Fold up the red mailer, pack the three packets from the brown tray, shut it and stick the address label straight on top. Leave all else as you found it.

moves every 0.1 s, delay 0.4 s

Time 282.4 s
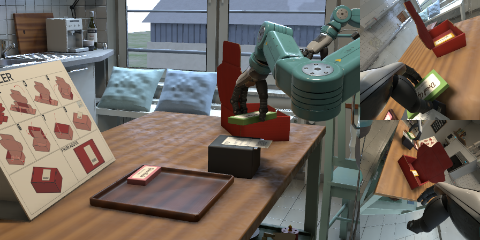C513 R620563719492599515412500452055t515512625i521581626m504582625e712521708 L550574582511599496554490416052t515488624i521422625m504421625e558548495

L534499546500510504500e486505564
L526500550505509508500e489495554
L513502551508508508500e494494542
L501502551510507507500e500499533
L492503550510506506500
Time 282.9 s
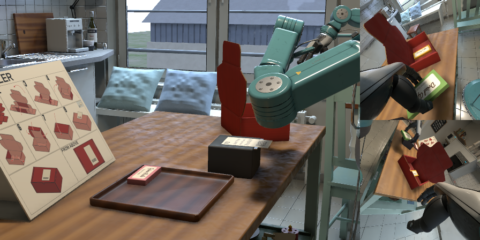C513 R620563719492599515412500452055t515512625i521581626m504582625e712521708 L571573603515598485539480410052t515488624i521422625m504421625e546555530

L486504549509505505500
L483504549506505503500
L481504549503505501500
L481504549501505500500
L481504548501505500500
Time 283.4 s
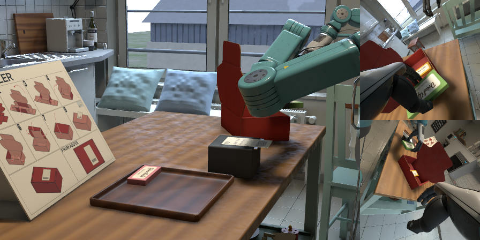C513 R620563719492599515412500452055t515512625i521581626m504582625e712521708 L572575631501600498529498404052t515489624i521422625m504421625e546554549

L481504548502505500500
L482503545502504500500
L488502529
L494501511501501501500
hold
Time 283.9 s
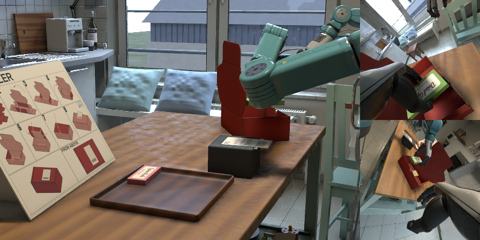C513 R620563719492599515412500452055t515512625i521581626m504582625e712521708 L563577657501600499519499402052t515489624i521422625m504421625e550551566

L498500499
L499500500501499500500
hold
L498506499
L495516499
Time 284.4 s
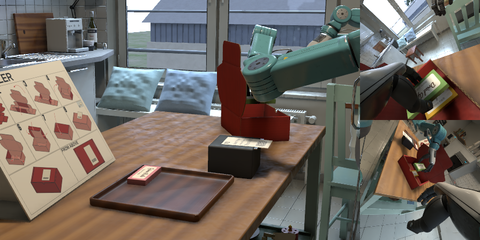C513 R620563719492599515412500452055t515512625i521581626m504582625e712521708 L560577664500600500517500401052t515489624i521422625m504421625e552550572

L494524499
L496529499
L499530499
L500529500
L500525500
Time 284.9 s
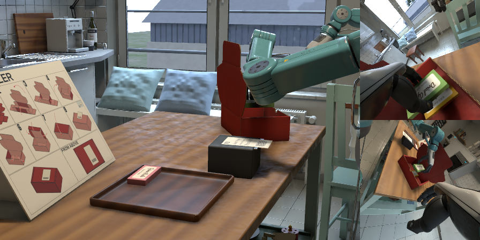C513 R620563719492599515412500452055t515512625i521581626m504582625e712521708 L559583664500600500518500402052t515489624i521422625m504421625e552553570

L500519500
L500512500
L500505500
hold
hold
